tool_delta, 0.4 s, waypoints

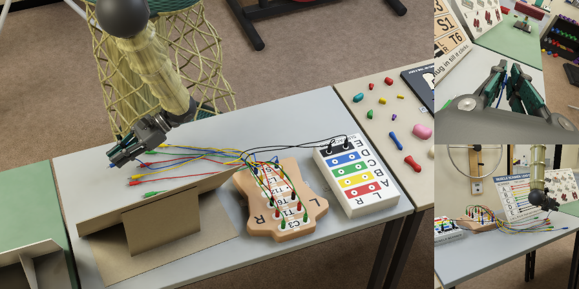R -316 1370 1188, -80 41 -43, -47 0 88, 11. Camera 1464, -2 74 67, 100 2 0

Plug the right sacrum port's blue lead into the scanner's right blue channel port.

R493457383530463481489
